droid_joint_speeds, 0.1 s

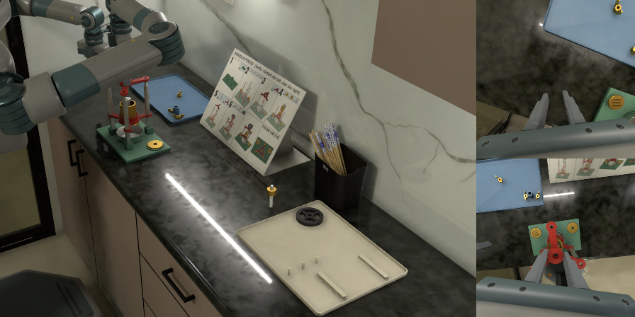R joints 105 10 -88 102 106 -91 107, 504 55 240, 0 0 -100, -26 -97 0, 39. L joints 95 64 -98 118 -90 86 -97, 518 362 95, 0 0 -100, 49 -87 0, 37. Torso joints 668. Base. Camera -242 -1807 1140, 46 72 -52, 85 -53 1

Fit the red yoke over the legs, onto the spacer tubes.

[-0.05, 0.00, -0.03, 0.03, -0.05, 0.03, 0.01, 1.00, 0.00, 0.00, 0.00, 0.00, 0.00, 0.00, 0.00, 0.71, 0.000, 0.000, 0.000, 0.00]
